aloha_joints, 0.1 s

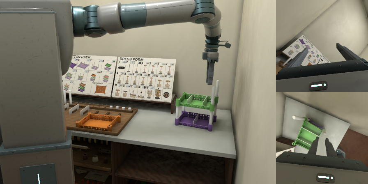R joints 69 114 -92 83 -78 69 -105, 188 -850 285, 1 0 -100, -95 31 -1, 30. L joints -8 21 -24 121 -17 9 92, 524 67 348, 74 -56 37, -57 -25 78, 128. Torso joints 831. Base. Camera -1023 -165 624, 93 -22 -28, -23 -97 0
[-0.144, 0.364, -0.414, 2.115, -0.302, 0.157, 1.603, 1.00, 1.198, 1.983, -1.609, 1.441, -1.365, 1.208, -1.841, 0.23, 0.831, 0.000, 0.000, 0.000]

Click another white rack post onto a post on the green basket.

[-0.143, 0.365, -0.415, 2.115, -0.302, 0.155, 1.603, 1.00, 1.157, 1.964, -1.552, 1.611, -1.434, 1.202, -1.728, 0.23, 0.831, 0.000, 0.000, 0.000]
